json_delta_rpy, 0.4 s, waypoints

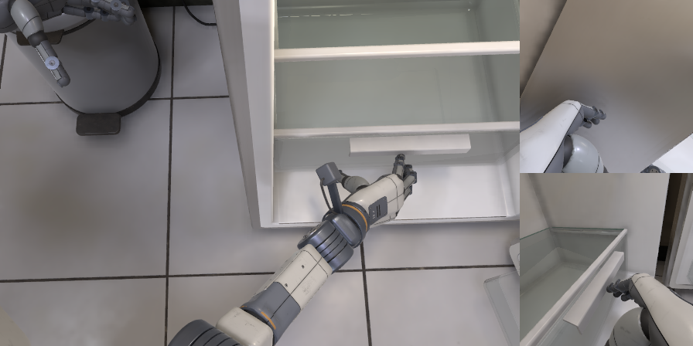R 581 -168 238, 45 51 -73, 78 -62 5, 96, tips 15 -12 123, 21 105 124, 4 107 125, -13 107 122, -28 104 102. L 371 159 521, 9 -95 -28, -100 -9 -1, 96, tips 15 12 123, 21 -106 124, 4 -106 125, -13 -107 122, -28 -104 102. Camera 261 -246 1104, 21 22 -95, 69 -73 -2

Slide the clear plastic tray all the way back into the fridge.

{"right": {"position": {"x": -1.2, "y": 0.6, "z": 0.0}, "rotation": {"roll": 0.2, "pitch": 0.3, "yaw": 0.3}, "thumb": {"thumb_x": -0.1, "thumb_y": 0.1, "thumb_z": 0.0}, "index": {"index_x": 8.5, "index_y": -4.1, "index_z": 1.4}, "middle": {"middle_x": 0.0, "middle_y": -0.2, "middle_z": 0.1}, "ring": {"ring_x": 0.0, "ring_y": -0.1, "ring_z": 0.0}}, "left": {"position": {"x": 0.1, "y": 0.0, "z": -0.3}}}
